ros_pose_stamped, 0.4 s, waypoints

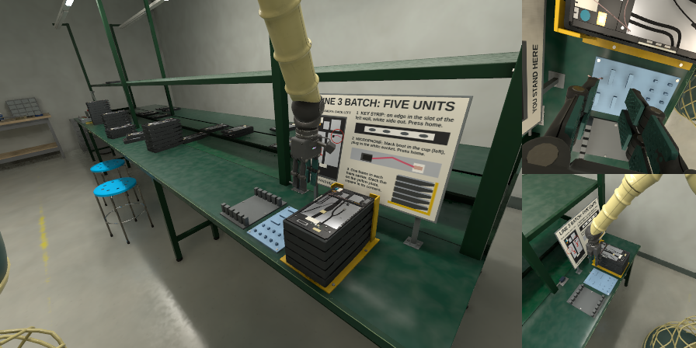R 813 -290 157, 1 6 -100, -97 25 1, 37. Camera 192 -614 503, 71 57 -41, 59 -80 -9
pose: {position: {x: 0.8129, y: -0.2898, z: 0.1568}, orientation: {x: -0.612, y: 0.790, z: 0.022, w: 0.023}}
gripper: {position: 0.0373}

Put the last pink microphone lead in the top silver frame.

pose: {position: {x: 0.8081, y: -0.2851, z: 0.1360}, orientation: {x: -0.413, y: 0.910, z: -0.001, w: -0.030}}
gripper: {position: 0.0403}
